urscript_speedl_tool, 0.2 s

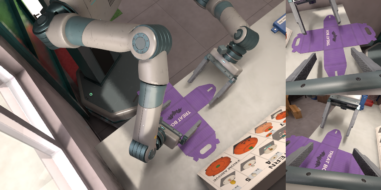R -13 1121 397, 51 58 64, 78 0 -62, 128. L 64 1144 496, -62 63 -47, -61 0 80, 112. Camera 1200, -13 91 39, 99 15 0

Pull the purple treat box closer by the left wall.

speedl(in_tool([-0.002, 0.002, 0.003, 0.00, 0.00, 0.00]), a=5) # right
rq_move(0) # right
speedl(in_tool([-0.064, 0.002, 0.063, 0.00, 0.00, 0.00]), a=5) # left
rq_move(48) # left
